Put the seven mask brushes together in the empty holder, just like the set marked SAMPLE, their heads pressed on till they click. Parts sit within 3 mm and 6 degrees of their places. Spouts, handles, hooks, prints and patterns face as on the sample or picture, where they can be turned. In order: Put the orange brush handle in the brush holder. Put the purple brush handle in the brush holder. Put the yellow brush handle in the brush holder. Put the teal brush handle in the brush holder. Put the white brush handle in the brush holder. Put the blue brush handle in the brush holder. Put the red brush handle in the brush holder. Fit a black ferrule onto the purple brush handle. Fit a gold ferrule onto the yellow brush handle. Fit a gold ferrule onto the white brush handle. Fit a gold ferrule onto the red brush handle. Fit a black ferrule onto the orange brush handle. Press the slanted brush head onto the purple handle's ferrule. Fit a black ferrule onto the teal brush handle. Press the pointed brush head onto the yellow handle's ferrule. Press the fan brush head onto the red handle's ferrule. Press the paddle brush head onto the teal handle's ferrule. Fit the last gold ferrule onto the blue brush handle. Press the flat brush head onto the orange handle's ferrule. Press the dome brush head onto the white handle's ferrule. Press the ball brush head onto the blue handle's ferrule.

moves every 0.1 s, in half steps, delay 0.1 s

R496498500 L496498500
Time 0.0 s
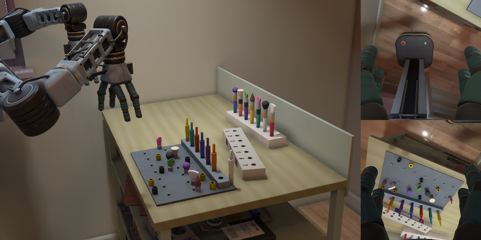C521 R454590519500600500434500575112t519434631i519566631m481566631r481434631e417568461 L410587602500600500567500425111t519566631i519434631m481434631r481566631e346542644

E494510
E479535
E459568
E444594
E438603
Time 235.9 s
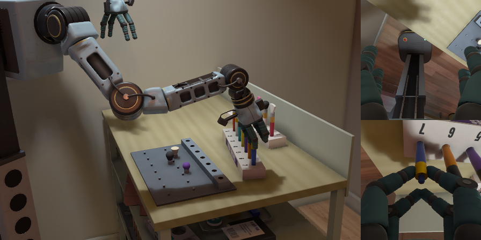C521 R554625536535593508479500598008t519489630i519512631m481505630r481496630e460584516 L440556633500600500579500438111t519566631i519434631m481434631r481566631e370512664

Rt500518491i500469481m500477482r500523482
Rt501502499i500497499m500502499r500499499
Rt501498500i500502500m500507501r500493501
Rt500497500i500504500m500509501r500491501
Rt500492500i500507499m500515501r500484501
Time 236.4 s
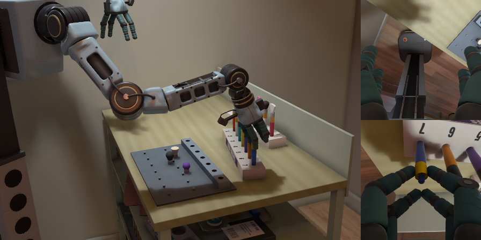C521 R554625536535593508479500598013t519486630i519515631m481509629r481492629e460584516 L440556633500600500579500438111t519566631i519434631m481434631r481566631e370512664

Rt500491500i500507499m500513501r500486501
Rt500494501i500504500m500509501r500490501
Rt500500501r500496501
R496490498m500501501
R496476498i500499500
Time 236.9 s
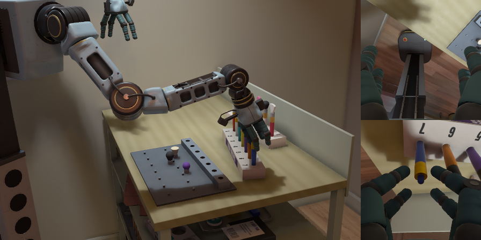C521 R554625536535593508479500598026t519479631i519521631m481522631r481478631e460584516 L440556633500600500579500438111t519566631i519434631m481434631r481566631e370512664

R488462503m500499500r500501500
R469454513498498500500
R445462526498494502500
R418484539498490504500m500499500r500501500
R399506549499488506500m500499500
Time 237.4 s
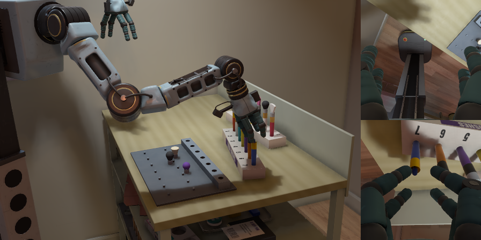C521 R549619539535593508477501597024t519480631i519520631m481522631r481478631e458584514 L440556633500600500579500438111t519566631i519434631m481434631r481566631e370512664

R388520557499488508500m500498500r500501500
R384528559499488508500r500501500
R382530559499488508500m500499500e431532498
R382530559499488508500e432528500
R382530561499488508500e432524500
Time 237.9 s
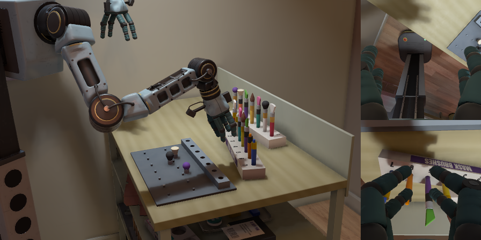C521 R528623550530595509469501595024t519480631i519520631m481520631r481480631e446590512 L440556633500600500579500438111t519566631i519434631m481434631r481566631e370512664

R382532561499486508500e434520499
R380532562499486508500
R382532559499486508500
R386530557499488506500
R397526552499490506500
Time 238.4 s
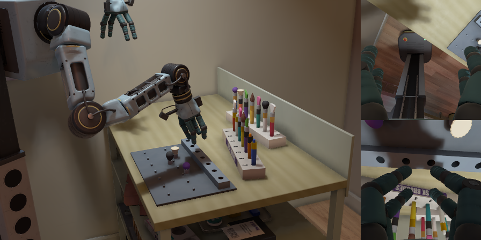C521 R505630562525596510461501592024t519480631i519520631m481520631r481480631e432594511 L440556633500600500579500438111t519566631i519434631m481434631r481566631e371512664

R416520541499492506500
R439514529500494504500
R464508518
R483504508500498502500
hold
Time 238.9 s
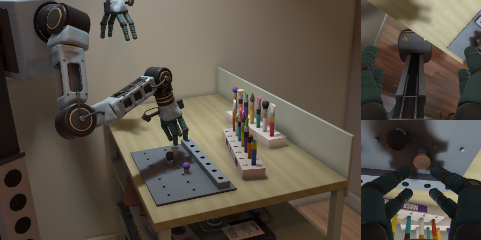C521 R491633568523597510457500590024t519480631i519520631m481520631r481480631e425595511 L440556633500600500579500438111t519566631i519434631m481434631r481566631e371512664

hold
hold
R500500500t499494500i500506500m500506500r500495500
R502504502
R504508502i500505500r500495500
R504514504t500498500
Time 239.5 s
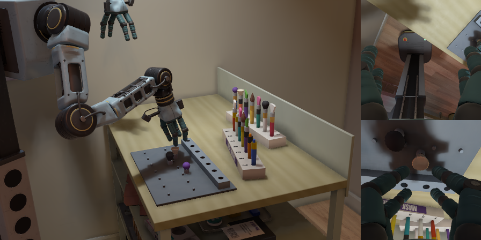C521 R491634569522597510457500590031t518476631i519524631m481523631r481477631e425595511 L440556633500600500579500438111t519566631i519434631m481434631r481566631e371512664

R504528502
R502542502e493504507
R500550500e489504507
R498548500e489504507
R498534500
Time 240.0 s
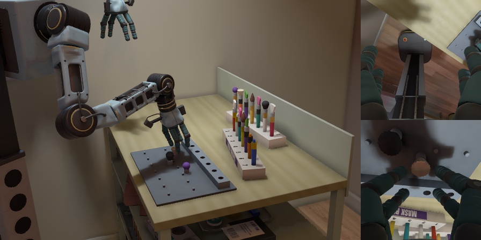C521 R493640569522597510457500590035t518475631i519526631m481526631r481474631e425595512 L440556633500600500579500438111t519566631i519434631m481434631r481566631e371512664

hold
hold
R496502500500498500500
hold
hold
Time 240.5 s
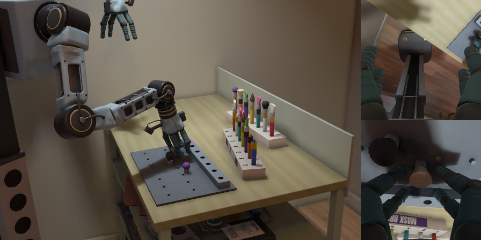C521 R493644569522597510457500590035t518475631i519526631m481526631r481474631e424596512 L440556633500600500579500438111t519566631i519434631m481434631r481566631e371512664

R498498498t500506500i500495500m500495500r500505500
hold
Rr500505500
R498498500t500506500i500495500m500495500r500505500
Rt500506500i500495500m500495500r500505500
